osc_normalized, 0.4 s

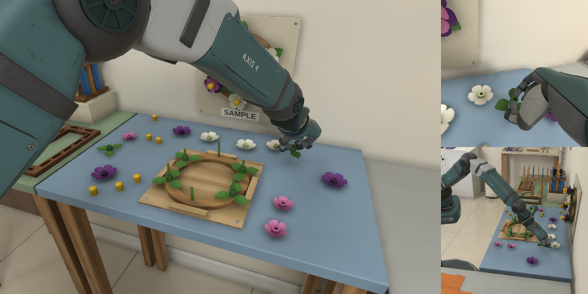R 582 -489 38, 36 11 -93, 31 -95 1, 4, tips 18 33 106, 18 60 108, 6 44 67. Base. Camera -1 -280 407, 85 -4 -52, -4 -100 2

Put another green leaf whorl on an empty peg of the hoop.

[-0.077, 0.554, 0.155, -0.001, 0.010, 0.134, 0.99, 0.000, 0.000, 0.000, 0.000, 0.000, 0.000, 0.000, 0.000, 0.000, 0.000, 0.000, 0.000]
